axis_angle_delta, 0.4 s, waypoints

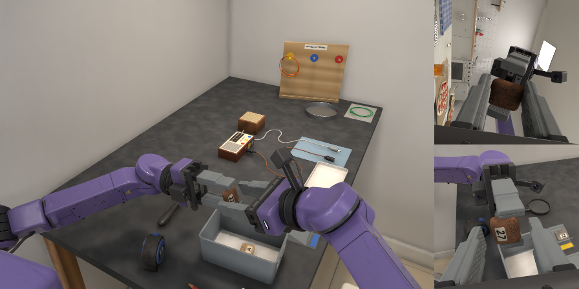R 472 -223 224, 37 84 -40, 93 -34 15, 52. L 486 -204 219, -23 -96 18, 4 17 98, 38. Camera -11 -361 655, 80 29 -53, 34 -94 0

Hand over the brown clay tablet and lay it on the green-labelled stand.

right position: 0.2 0.3 -0.2; rotation: -0.13 -0.41 0.90 0.2
left position: 0.0 0.0 0.0; gripper: 0.0
